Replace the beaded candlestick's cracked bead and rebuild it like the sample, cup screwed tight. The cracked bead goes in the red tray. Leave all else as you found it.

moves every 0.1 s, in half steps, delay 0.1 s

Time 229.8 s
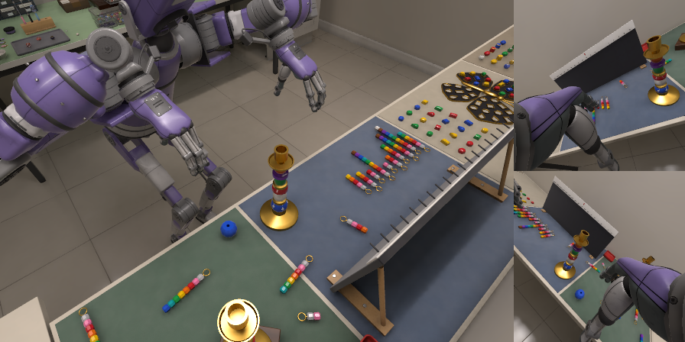C547 R458607366500600500580500440096t515488623i521606624m504606625r487607622e378590346 L522613420500600500420500560096t515512623i521394624m504394625r487393622e530586502

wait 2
Li501500500r500511501
Li502500500m501500500r500542494
Li502500500m502500500r502564467
Lr503552448
Lr503525455
Li501500500r501503475
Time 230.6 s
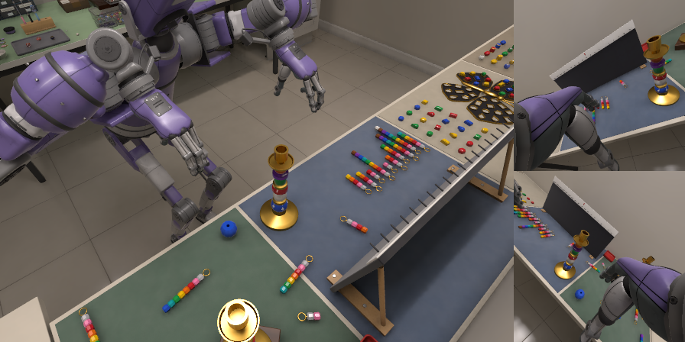C547 R458607366500600500580500440096t515488623i521606624m504606625r487607622e378590346 L522613420500600500420500560096t515512623i523394624m506394625r490460582e530586502

Lr500500492
Lr500499496
Rm500498500
Ri498500500m500481499r500489501
Ri496500500m500456485r500458494
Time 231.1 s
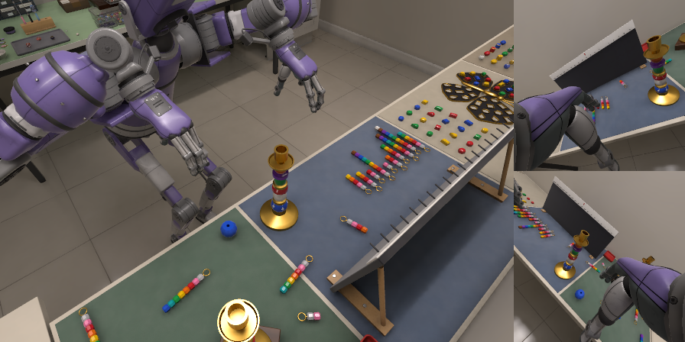C547 R458607366500600500580500440096t515488623i521606624m504601625r487605622e378590346 L522613420500600500420500560096t515512623i524395624m506394625r490459566e530586502

Ri495500500m502444462r502436467
Rm502458456r503448447
Ri498500500m502481468r502476456
Rr501496478
Rm500499494r500499493
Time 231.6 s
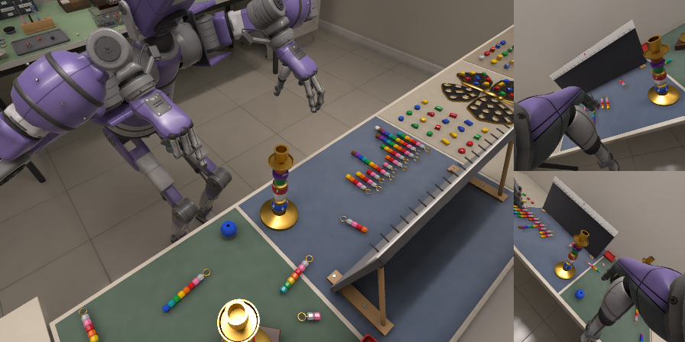C547 R458607366500600500580500440071t515488623i516604624m506544580r490540572e378590346 L522613420500600500420500560096t515512623i524395624m506394625r490459566e530586502

Rm500500495r500501495
R500494500r500501496e507504498 L500494500e504508495
R499480502e518506493 L499478502e506520482
R499462502e526498492 L500462500e506518475
R500450500e530492493 L500452500e500512470
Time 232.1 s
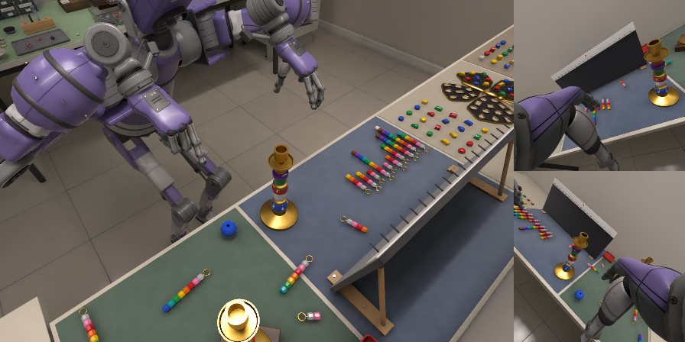C547 R458602366500600500580500440072t515488623i516605624m506543574r490540566e381590345 L522609420500600500420500560096t515512623i524395624m506394625r490459566e531588499

R500450500e530486497 L500450500e497502473
R500454500e524482498 L500452500e496496475
R500460500e521482498 L500460500e495498476
R501470498e514486501 L501470498e494504478
Re510496500 Le494514481
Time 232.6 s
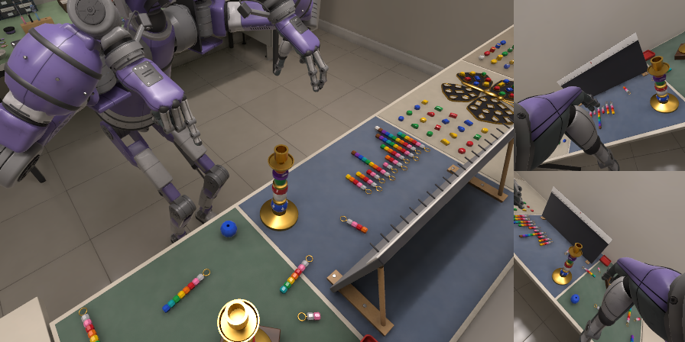C547 R458590366500600500580500440072t515488623i516605624m506543574r490540566e388585345 L522597420500600500420500560096t515512623i524395624m506394625r490459566e530588493

R501498498
L500504500
hold
hold
hold
B507502492
